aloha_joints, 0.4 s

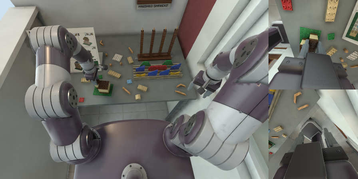R joints 35 -13 41 114 0 38 0, 281 -342 219, 1 0 -100, -58 -82 0, 71. L joints 4 33 28 91 0 28 77, 460 220 86, 0 0 -100, 99 -16 0, 31. Torso joints 692. Base. Camera 7 -4 789, 47 -3 -88, -6 -100 0
[0.077, 0.581, 0.494, 1.581, -0.002, 0.487, 1.336, 0.33, 0.611, -0.224, 0.714, 1.983, 0.005, 0.656, -0.001, 0.75, 0.692, 0.000, 0.000, 0.000]

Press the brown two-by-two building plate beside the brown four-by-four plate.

[0.075, 0.600, 0.501, 1.572, -0.002, 0.470, 1.337, 0.01, 0.610, -0.223, 0.714, 1.981, 0.005, 0.657, 0.001, 0.75, 0.692, 0.000, 0.000, 0.000]
